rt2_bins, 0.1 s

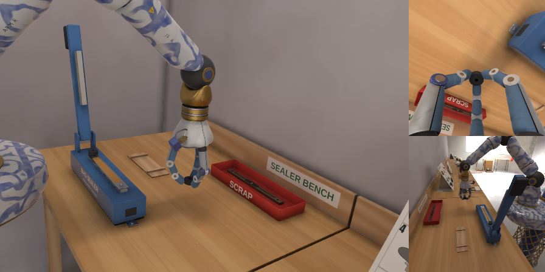R 498 -185 109, 0 -1 -100, -3 100 -1, 22, tips 0 -20 146, 16 9 146, -16 9 146. Base. Camera 57 -813 490, 57 75 -33, 81 -57 9

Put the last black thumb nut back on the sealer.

0 113 140 130 128 128 161 242 128 128 128 128 128 128 128 128 128 128 128 128
